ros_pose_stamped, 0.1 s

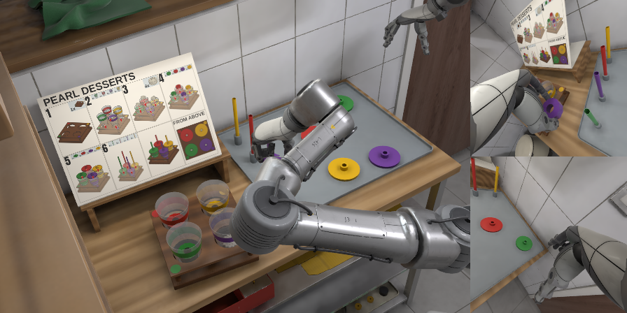R 674 -272 246, 0 0 -100, 94 34 0, 104, tips 9 -10 133, 25 112 135, 6 113 135, -11 113 131. L 547 332 224, 0 0 -100, -71 -70 0, 28, tips 13 -18 134, 16 -77 135, 7 -47 74, -11 -45 66. Base. Camera -228 864 1112, 64 -36 -68, -55 -83 -8
right_pose: {position: {x: 0.6743, y: -0.2722, z: 0.2465}, orientation: {x: -0.573, y: -0.819, z: 0.000, w: 0.001}}
right_gripper: {position: 0.1037}
right_thumb: {thumb_x: 0.0088, thumb_y: -0.0100, thumb_z: 0.1331}
right_index: {index_x: 0.0249, index_y: 0.1122, index_z: 0.1349}
right_middle: {middle_x: 0.0065, middle_y: 0.1127, middle_z: 0.1353}
right_ring: {ring_x: -0.0113, ring_y: 0.1131, ring_z: 0.1313}
left_pose: {position: {x: 0.5466, y: 0.3321, z: 0.2236}, orientation: {x: 0.923, y: -0.386, z: 0.002, w: 0.002}}
left_gripper: {position: 0.0280}
left_thumb: {thumb_x: 0.0132, thumb_y: -0.0178, thumb_z: 0.1339}
left_index: {index_x: 0.0163, index_y: -0.0768, index_z: 0.1353}
left_middle: {middle_x: 0.0067, middle_y: -0.0470, middle_z: 0.0739}
left_ring: {ring_x: -0.0107, ring_y: -0.0446, ring_z: 0.0658}
base: {forward: 0.0000, left: 0.0000, turn_left: 0.000}

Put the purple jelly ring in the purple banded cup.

right_pose: {position: {x: 0.6744, y: -0.2723, z: 0.2464}, orientation: {x: -0.573, y: -0.819, z: 0.001, w: 0.001}}
right_ring: {ring_x: -0.0114, ring_y: 0.1130, ring_z: 0.1314}
left_pose: {position: {x: 0.5397, y: 0.3870, z: 0.2157}, orientation: {x: 0.939, y: -0.345, z: -0.001, w: -0.002}}
left_gripper: {position: 0.0132}
left_thumb: {thumb_x: 0.0122, thumb_y: -0.0230, thumb_z: 0.1331}
left_index: {index_x: 0.0167, index_y: -0.0725, index_z: 0.1345}
left_ring: {ring_x: -0.0107, ring_y: -0.0447, ring_z: 0.0658}
base: {forward: 0.0000, left: 0.0001, turn_left: 0.000}
